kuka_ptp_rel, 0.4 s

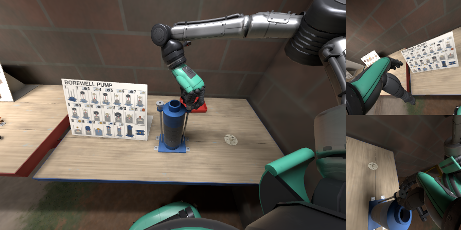R joints 125 37 -117 96 123 -115 -161, 411 -210 1035, -1 0 -100, -83 -56 1, 22, tips 16 28 125, 23 64 125, 6 65 126, -10 43 56, -22 42 51. L joints 92 62 -40 120 79 -109 47, 426 247 1210, 0 0 -100, -100 0 0, 96, tips 15 12 123, 21 -106 124, 4 -106 125, -13 -107 122, -28 -104 102. Torso joints 254. Base. Head -20 40. Camera 129 -30 1308, 64 -26 -72, -34 -94 4

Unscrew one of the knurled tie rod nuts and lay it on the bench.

R: PTP_REL {A1 -0.27, A2 4.74, A3 -2.11, A4 -5.29, A5 13.55, A6 7.31, A7 26.86}
R: GRIP(29.7)
R: SET_thumb({thumb_x 0.1, thumb_y -4.7, thumb_z 0.4})
R: SET_index({index_x -0.6, index_y 5.0, index_z 0.3})
R: SET_middle({middle_x 0.0, middle_y 5.0, middle_z 0.3})
L: PTP_REL {A1 -0.04, A2 -0.13, A3 -0.11, A4 0.11, A5 -0.10, A6 -0.02, A7 0.16}
SET_torso({t1 0.8})
